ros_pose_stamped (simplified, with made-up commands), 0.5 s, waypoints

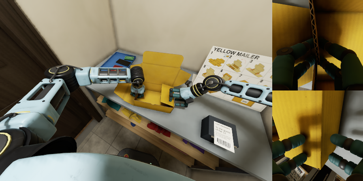R 457 -123 891, -1 57 -82, 0 -82 -57, 35, tips 18 -25 110, 19 26 111, -19 26 111, -19 -26 110. L 489 89 843, 19 0 -98, 2 -100 0, 0, tips 19 6 130, 19 -8 130, -19 -10 131, -19 4 131. Base. Head 14 52. Camera 125 16 1360, 60 15 -79, 23 -97 0
right_pose: {position: {x: 0.4571, y: -0.1226, z: 0.8907}, orientation: {x: -0.955, y: -0.002, z: 0.005, w: 0.296}}
right_gripper: {position: 0.0355}
right_thumb: {thumb_x: 0.0184, thumb_y: -0.0254, thumb_z: 0.1098}
right_index: {index_x: 0.0186, index_y: 0.0263, index_z: 0.1106}
right_middle: {middle_x: -0.0186, middle_y: 0.0262, middle_z: 0.1105}
right_ring: {ring_x: -0.0186, ring_y: -0.0261, ring_z: 0.1104}
left_pose: {position: {x: 0.4889, y: 0.0895, z: 0.8428}, orientation: {x: 0.995, y: 0.009, z: 0.096, w: 0.000}}
left_gripper: {position: 0.0000}
left_thumb: {thumb_x: 0.0190, thumb_y: 0.0060, thumb_z: 0.1302}
left_index: {index_x: 0.0186, index_y: -0.0076, index_z: 0.1304}
left_middle: {middle_x: -0.0186, middle_y: -0.0097, middle_z: 0.1305}
left_ring: {ring_x: -0.0186, ring_y: 0.0040, ring_z: 0.1310}
base: {forward: 0.0000, left: 0.0000, turn_left: 0.000}
head: {pan: 0.236, tilt: 0.903}

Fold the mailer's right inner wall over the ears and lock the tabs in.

right_pose: {position: {x: 0.4592, y: -0.1232, z: 0.8590}, orientation: {x: -0.998, y: -0.003, z: 0.001, w: 0.063}}
right_gripper: {position: 0.0369}
right_thumb: {thumb_x: 0.0185, thumb_y: -0.0270, thumb_z: 0.1113}
right_index: {index_x: 0.0186, index_y: 0.0268, index_z: 0.1102}
right_middle: {middle_x: -0.0186, middle_y: 0.0267, middle_z: 0.1111}
right_ring: {ring_x: -0.0186, ring_y: -0.0267, ring_z: 0.1110}
left_pose: {position: {x: 0.4892, y: 0.0903, z: 0.8385}, orientation: {x: 0.996, y: 0.009, z: 0.093, w: 0.001}}
left_thumb: {thumb_x: 0.0189, thumb_y: -0.0027, thumb_z: 0.1265}
left_index: {index_x: 0.0186, index_y: 0.0068, index_z: 0.1238}
left_middle: {middle_x: -0.0186, middle_y: 0.0052, middle_z: 0.1240}
left_ring: {ring_x: -0.0186, ring_y: -0.0115, ring_z: 0.1229}
